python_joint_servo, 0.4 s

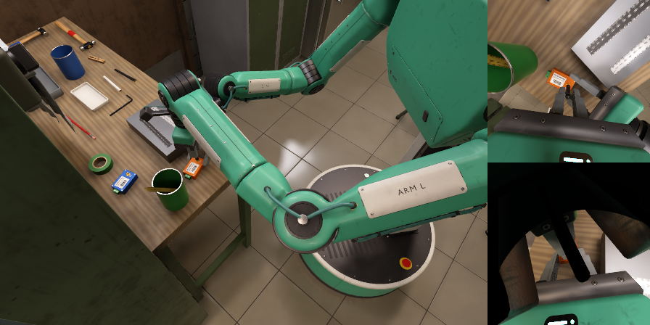R joints 23 13 -22 99 -134 71 152, 647 -52 20, 43 64 -64, 83 -56 -1, 39. L joints 71 5 -74 70 -114 97 44, 651 -48 67, 1 1 -100, -29 -96 -2, 16. Torso joints 608. Base. Camera 576 446 722, -6 -55 -83, -99 15 -2
right.servo_j([0.410, 0.219, -0.390, 1.721, -2.341, 1.231, 2.651])
right.gripper.move(0.039)
left.servo_j([1.240, 0.083, -1.287, 1.224, -1.992, 1.688, 0.769])
left.gripper.move(0.016)
torso.move(0.608)
base.move(0.000, 0.000, 0.000)

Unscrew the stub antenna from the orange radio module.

right.gripper.move(0.030)
left.servo_j([1.292, 0.099, -1.374, 1.227, -1.909, 1.628, -0.152])
